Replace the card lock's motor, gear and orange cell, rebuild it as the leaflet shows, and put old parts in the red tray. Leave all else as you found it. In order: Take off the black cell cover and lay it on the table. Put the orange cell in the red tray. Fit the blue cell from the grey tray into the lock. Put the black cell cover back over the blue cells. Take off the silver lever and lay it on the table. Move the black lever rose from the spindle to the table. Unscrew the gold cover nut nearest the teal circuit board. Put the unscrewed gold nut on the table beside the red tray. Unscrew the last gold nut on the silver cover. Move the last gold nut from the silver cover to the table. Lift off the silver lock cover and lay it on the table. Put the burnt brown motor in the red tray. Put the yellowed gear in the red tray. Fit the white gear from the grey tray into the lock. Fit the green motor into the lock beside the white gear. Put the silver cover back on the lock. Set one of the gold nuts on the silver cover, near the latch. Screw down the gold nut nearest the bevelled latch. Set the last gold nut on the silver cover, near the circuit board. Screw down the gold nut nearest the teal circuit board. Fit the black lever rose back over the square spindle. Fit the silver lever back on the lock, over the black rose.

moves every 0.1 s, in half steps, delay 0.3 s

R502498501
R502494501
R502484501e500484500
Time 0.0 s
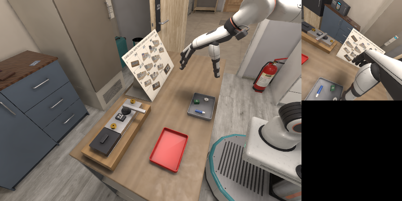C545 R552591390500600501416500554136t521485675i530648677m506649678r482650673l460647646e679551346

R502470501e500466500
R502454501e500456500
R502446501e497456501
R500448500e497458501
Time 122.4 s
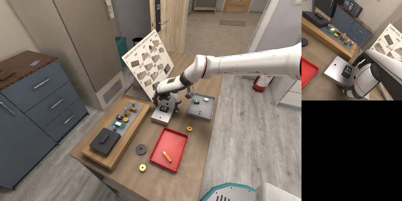C545 R514638374499600500410499544055t521516677i522619678m509564589r486561579l469560572e595532283

R501498498
Rt505552487
R501500498t504540493i503459493
R501498498t501514499i500486499
Rt499500500i500501500
Rt500499500i500501500
Rt500499500i500501500
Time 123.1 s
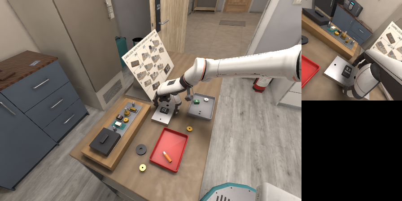C545 R513639374499600501410499544055t522515677i522620678m509564589r486561579l469560572e595532283

Rt500499500i500502500
R501496498t500494500i500505500m500499502r500499502l500499502
Rt500487500i500512500m500499508r500500505
Rm500497511r500497508l501497507
Rt500494500i499504500m500498510r500498504l502496506
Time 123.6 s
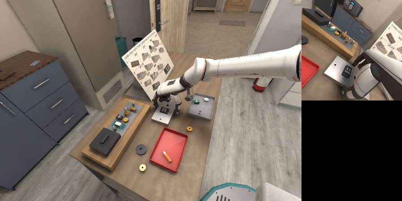C545 R513639374499600501410499544064t521509677i522625678m509563590r486561581l469559573e595532283

Rt500500499i499498500m500500508r500496506l501498507
R503496499t500502500m500501506r500498507l501499506
R503480499t500507500i500493500
R499462497t500512500i500488500m500500501
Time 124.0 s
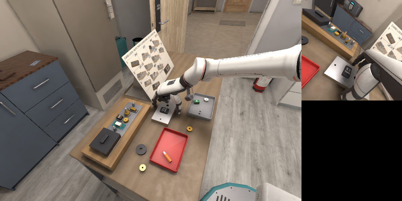C545 R513639374499600501410499544075t521501677i521632678m509561602r486558587l470555580e595532283

R489446494t500511500i500489500
R473438490t500511500i500489500
R450440483t500509498i500488492
R432450475t500510493i500488487
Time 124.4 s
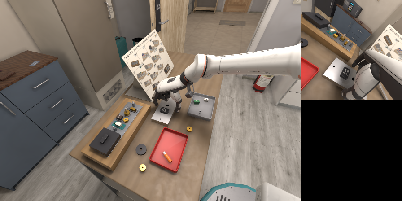C545 R512630374499600501410499544057t521513677i521620678m509562605r486557593l470555584e596531281

R418458470t500510486i502489480
R414462470t501508486i503490486
R414468470500500500500t500503492i502490493
R411472471t502506491i501497499
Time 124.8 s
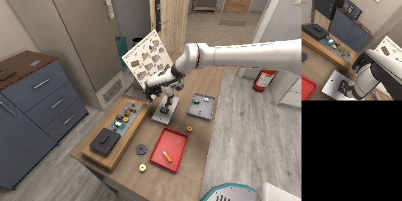C545 R496620369500600501410499544034t522527666i523602660m509562605r486557593l470555584e592532280

R410478468t502511493i500495500
R412484469t500503498i500497498
R418492470t500510499i502487495m500500496r500501497l500501497
R424502473t500498499i500499500m500501500r500500501l500501500
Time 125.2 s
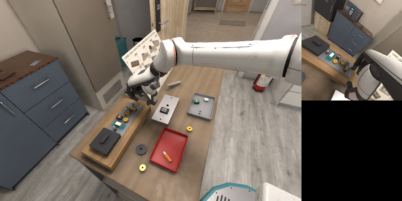C545 R478615363500600500410500544024t523534656i524596657m509562605r486557593l470555584e583535281

R437514478500500500500t501499498m500500501l500500501
R452522484t501501499
R469528490
R485528494
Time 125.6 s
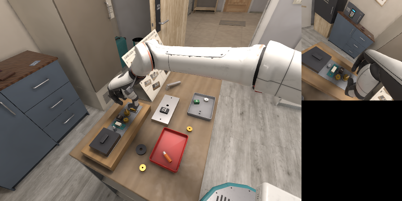C545 R462616358501600500410501544019t523537655i525591656m509562605r486557593l470556584e573541283

R497516496
R503504499
hold
hold
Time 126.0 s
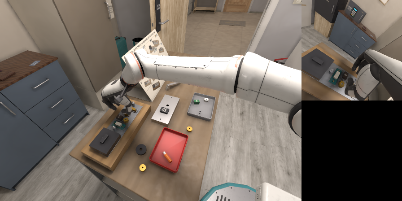C545 R457621357501600500410501544016t524540655i524593656m509562605r486557594l470555585e570543284

R495514493
R491528486
R494532490
R499522497501502503500
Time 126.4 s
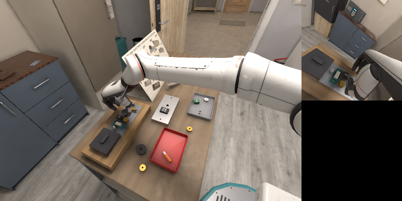C545 R456622356500600500410500544016t524540655i524593656m509562605r486557594l470555585e570543284

R503516499
R503512499
R502506501
hold
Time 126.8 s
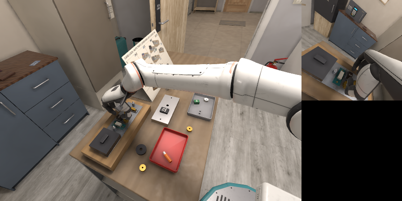C545 R455628355500600500411500545016t524540655i524593656m509562605r486557594l470555585e569544284

R503498499
hold
hold
hold
Rt500506500i500495500
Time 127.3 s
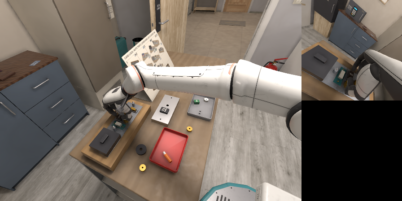C545 R455629355500600501411499545016t524540655i524593656m509562605r486557594l470555585e569544284

hold
Ri500495500
Ri500495500
Rt500498499i500498499r500500499
Rt501501498i501496498m500500498r500501497l501501498
Rt501504498i501495497m500499495r500500496l501501496
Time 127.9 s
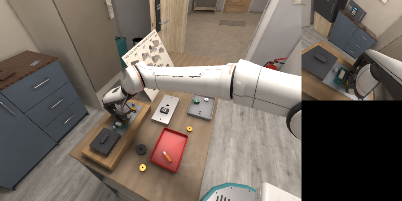C545 R455629355500600501411499545008t524545655i525589657m509562605r486557594l470555585e569544284

Ri501494497r500500496
Rt501506498i501493497m500500495r500500496l501501496
R503496499m500500495r500500496l501501497
R503486499r500500496l501501497
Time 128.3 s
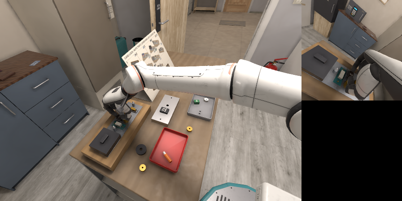C545 R455629355500600501411499545009t524544654i525588656m509561600r486557590l470556581e569544284

R503472499m500500496r499501496l500500497
R514460496m500500496r499501496l500500497
R532458490500504500500m500500496r499501496l500501497
R555462482500508500500m500501497r500501497l500501497
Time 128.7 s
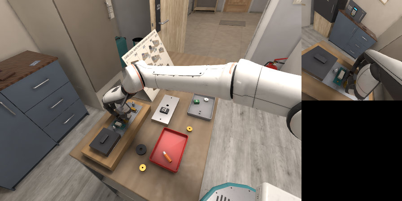C545 R456626355500600501411499545009t525544654i525587656m509561595r486557585l470557577e569544284

R578476476500510500500
R591488473498510499500m500502498r500502498l500501498
R595496471498510499500
R596502467499510497500
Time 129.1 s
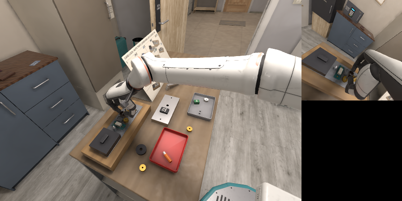C545 R466620351499600501413499549009t525544654i525587656m509562591r486558581l469558574e579535277

R598506468499510497500i501493498m500501499r499502499
R596510469499510497500
R596514469499510497500
R590516471497510496500
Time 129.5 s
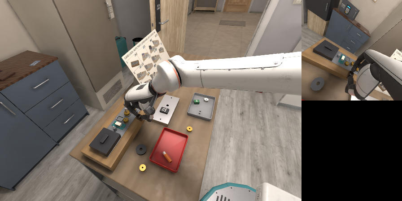C545 R489620344498600501418498557010t525544654i525587657m509564589r486560580l469559572e595527266

R584518474497510496500
R571520477499508497500
R559522482499506497500
R543526487499504497500
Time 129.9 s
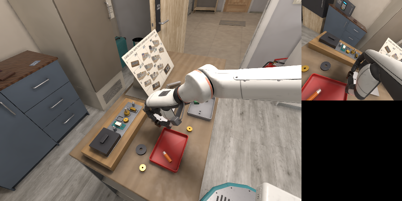C545 R506624338498600501422498562010t525544654i525587657m509564589r485561580l469559572e608524256

R527526492499504497500
R516520495
R508508497
hold
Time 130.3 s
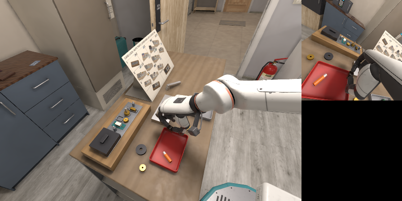C545 R516629335498600501424498566010t525544654i525587657m509564589r485561580l469559572e614524251

hold
R500516500
R499534502499502497500
R502540501
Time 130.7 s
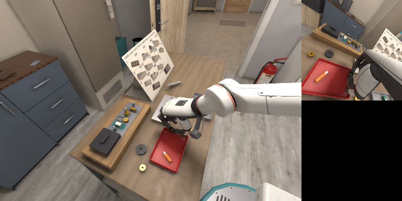C545 R517630334499600501425499566010t525544654i525587657m509564589r485561580l469559572e614524251

R502532501500500500500
R503524499
R503522499
Rt499507497
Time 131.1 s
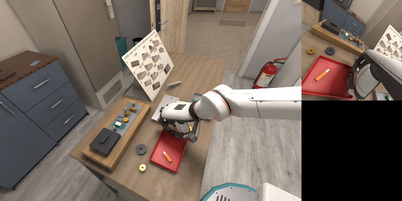C545 R517638335500600500425500566010t525544654i525587657m509564589r485561580l469559572e611524254

R500502500
hold
hold
Rt501505498i501495497
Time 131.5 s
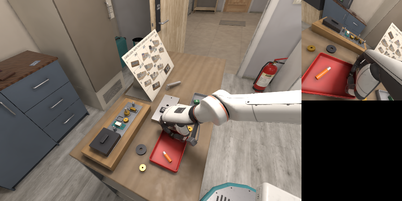C545 R517641335500600500425500566010t524544654i525587657m509564589r485561580l469559572e610524255

R502498501t500502499i500498499
Rt500499500i500501500
Rt500498500
R501496498t500497500i500503500
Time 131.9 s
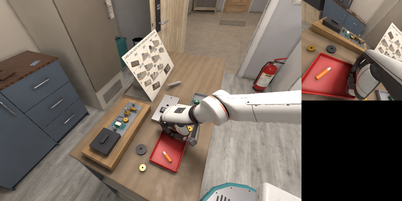C545 R517641335500600500425500566010t524544654i525587657m509564589r485561580l469559572e610524255

R501492498t500496500i499506500m500499505r500499502l500499502
R501480498t500498500m500498510r500497509l500499505
R497468501i500502499m500497511r500499507l501498505
R480458508503496499500m500499510r500499504l501497508
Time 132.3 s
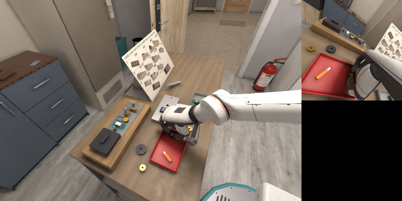C545 R517640335500600500425500566014t524541654i525591657m509564590r485561580l469559573e610524255

R456456515504492497500t501500500r500500503l501498506
R434458522505490496500m500501504l500500504
R418462527506488494500r500500503l501500503
R413466528507486495500r500500503
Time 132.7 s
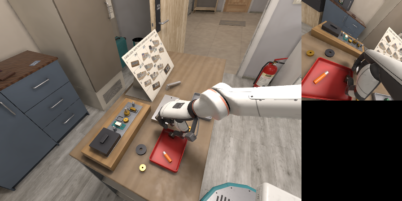C545 R510631337501600502423500563016t524540654i525593656m509561604r486558588l469556582e610524255

R410468529506486497500r500500503
R413472528508488497500r500499502
R413474528508488497500r500499502
R415478528507488499500
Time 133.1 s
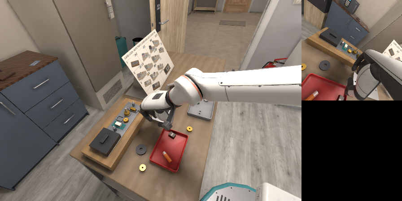C545 R494624343506600506417501556016t524540654i525593656m509562605r486558592l470556584e597526264

R422484527507488499500
R434492522506490501500
R443498518506492501500
R461508513506494501500
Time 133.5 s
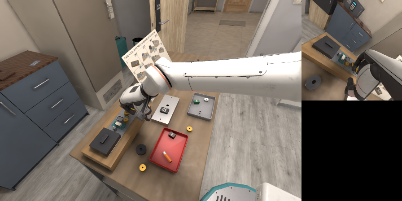C545 R473620350509599512412502548016t524540654i525593656m509562605r486557593l470556584e584532272

R475516509504496502500
R489512503
R497504501501498503500
R503498499
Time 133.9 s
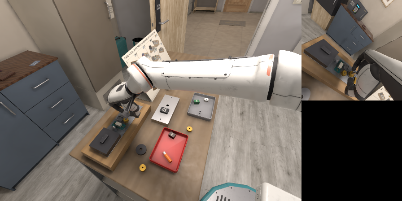C545 R466622353509598515410501544016t524540654i525593656m509562605r486557593l470556584e576537276

hold
R501500498t500502500i500498500
R497516492502500501500
R493530487
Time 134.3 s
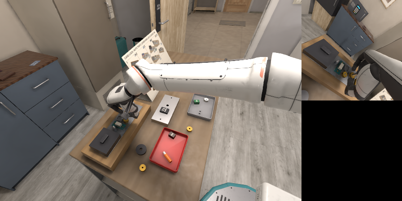C545 R465622353508598515410500544016t524540654i525593656m509562605r486557594l470556584e576537276

R494530490t500501500i500499500
R499522497
R503516499t500501499i500498499r500500499
R503512499t500500501i500500501r500500501
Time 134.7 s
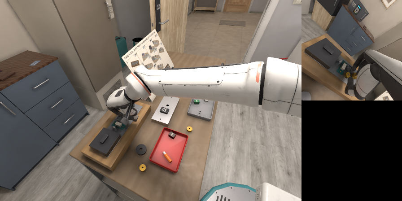C545 R463628352508598516410500544013t525542654i525591656m509562605r486557594l470556584e575538276

Rt500499500
Ri500501501r500500501
hold
R502498501
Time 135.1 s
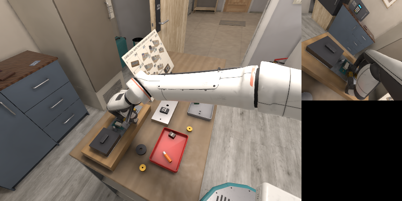C545 R463631351508598516410500544013t524542654i525591657m509562605r486557594l470556584e574538277

Rt500503500i500496499
Rt500505500i500494499
hold
Rt500503500i501495500
Ri500501500
Rt500500499i500497499m500500499r500500499l500500499
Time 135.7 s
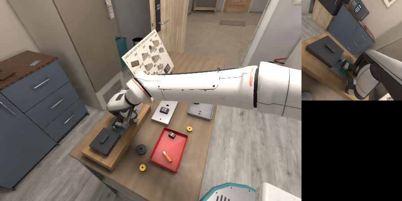C545 R463631352508598516410500544007t525546654i525587656m509562605r486557594l470556584e574538277

Rt500501499i500497498m500500497r500500496l500500497
R503498499t500502499i501495498m500500496l501500496
R503496499i501496499m500500496r500500496l501501497
R503496499m500500496r500501497l501501498
R503494499t501503499i501495499m500500497r500501497l500501498
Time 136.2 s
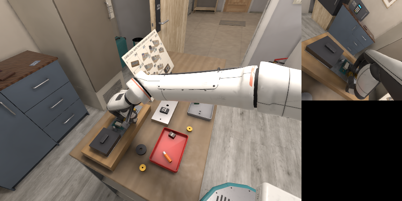C545 R463630352508598516410500544006t524546654i525585656m509562602r486557591l470556582e574538277

R503494499t501504499i501494498m500500497r500501497l500500498
R503492499t501505498i501493497m500500497r500501497l500500498
R503490499t501506498i501492497m500501497r500501497l500501498
R503486499t500507497i501492496m500501497r500501497l500501498
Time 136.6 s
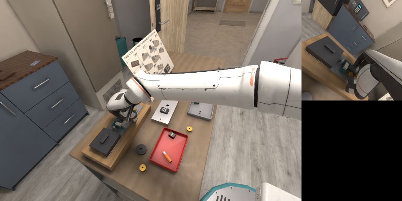C545 R463630352508598516410500544006t525547654i526585657m509562598r486558587l470557579e574538277

R503482499i501491496m500501497l500501498
R503480499t501508497i502490495r499501497l501501498
R503476499m500500498l501501498
R506474497500502500500t501506497i502492496m500500497r500501497l500501498
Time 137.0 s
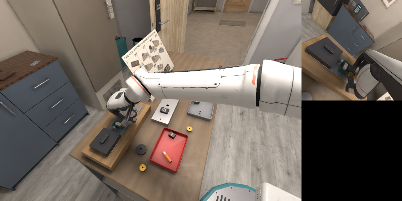C545 R463628352508598516410500544006t525547654i525585657m509563594r486559584l469558576e575537276

R526474489500508500500t500506498i501493497r500501497l500500498
R550480479500514500500t500504498i501495497m500501497r500502498l500500498
R569488468500520500500t500505498i501494497
R583496463500522500500t500506498i501493497
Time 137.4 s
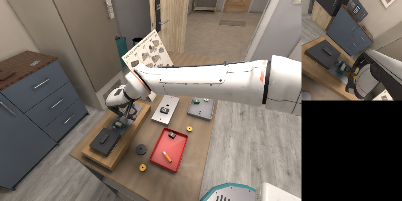C545 R467622350508598516412500547006t525547655i525585657m509563590r486560580l469559573e577536274

R591500460501524498500t501507497i501492497
R592504458499526497500t501508496i501492496
R590508457499526497500t501509496i502491495
R591510460499526497500t501510496i502490495
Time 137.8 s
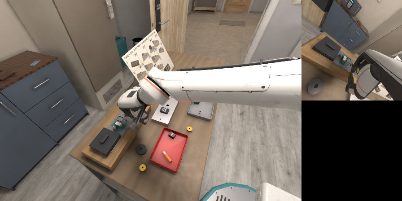C545 R482621343509598515420498560007t524546655i525584657m509564589r486561580l469559572e591528265

R585514463500524496500r500500499
R574518467498522495500
R562522472497518496500
R552522478499516497500
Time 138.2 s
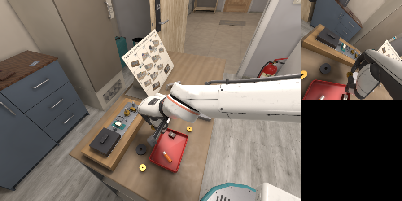C545 R502624334511599513433498574007t525546655i525584657m509564589r486561580l469559572e605524256

R536524483499512497500
R522524489499510497500
R509516496
Ri502491496
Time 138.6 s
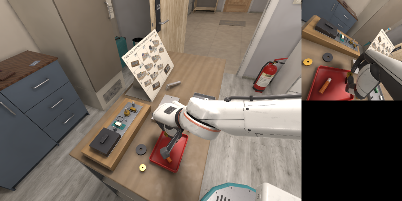C545 R513629328513599511443499582007t525546655i525584657m509564589r486561579l469559572e611524252

Rt501508496i502492496
Rt500505497i501495497
R502502501t500505498
R502514501
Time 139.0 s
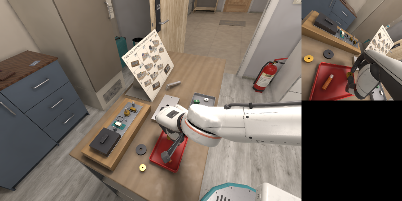C545 R514631328514598510444499583007t525546655i526585657m509564589r486561579l469559572e610524252

R503530499
R501534498
R501532498
R500526500500500500500
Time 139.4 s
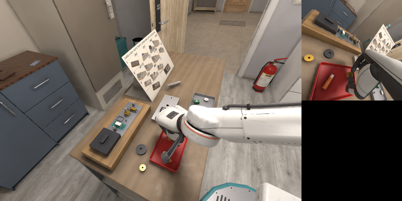C545 R514634328514598510444500583007t524546655i526584657m509564589r486561579l469559572e609524253

R502522501
R502512501
hold
hold
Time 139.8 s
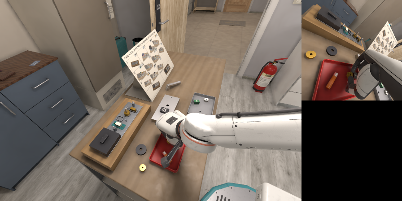C545 R514640328515598510444500583007t524546655i526584657m509564589r486561579l469559572e606524255

Rt501504498i501497498
R503496499t500501500i500499500
Rt500499500i500501500
Rt500498500
R500498500t500497500i500502500
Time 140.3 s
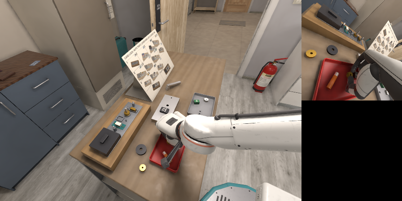C545 R514641328515598510444500583007t525546655i526585657m509564589r486561579l469559572e606524255

R500494500i499505500m500498506r500498505l501498504
R502482501t500499500i499504500m500497510
R502468501m500497511r500497510l501498508
R502458501m499500509r500499506l501499506
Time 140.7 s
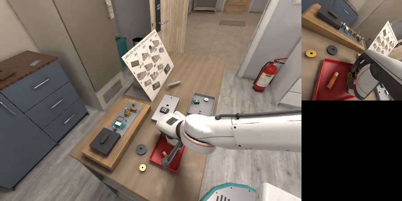C545 R514640328515598510444500583011t524543655i525587657m509564590r486561580l469558573e606524255

R500454500m499501506r500500505
R501470498m500500503r500500503l500500502
Rm500500502r500500503l500500503
R502500501
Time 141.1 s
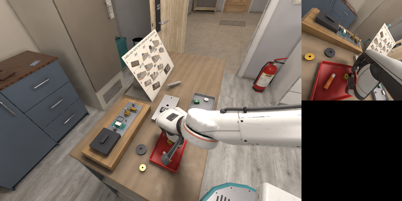C545 R514631328514598511444499583011t524543655i525590657m509561603r486558590l470556581e610524253

Rr500499502
Rm500501501l501499501
hold
Rt500500501i499502502
Rt500490511i497513513
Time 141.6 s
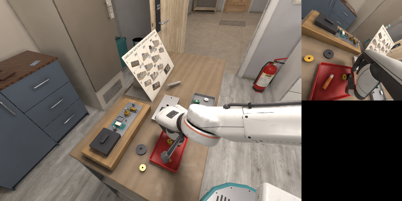C545 R514631328515598510444500583011t524543655i525590657m509562605r486557594l470555584e610524253

Rt499469521i496535521
Rt498455519i496548515
Rt498455508i500540504
Ri502522498
Rt499487498
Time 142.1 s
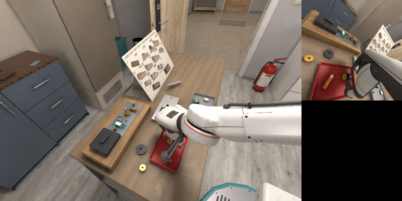C545 R514631328515598510444500583060t523513676i520626678m509562605r486557594l470555585e610524253

Rt499495499
hold
hold
R513496514t500507502i499491502
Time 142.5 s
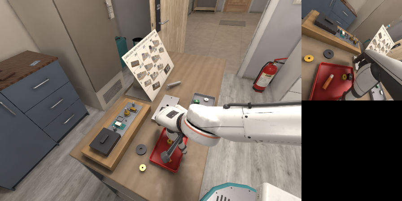C545 R514631328515598510444500583100t521484675i522649676m509562605r486557594l470555585e610524253

R528494528499498502500t500512502i499486502
R543492543498498504500t500511501i500483501
R553490553497498505500t500511500i500488500
R562490562497498505500t500509499i500489500
R567490570497500505500t500510500i500488500
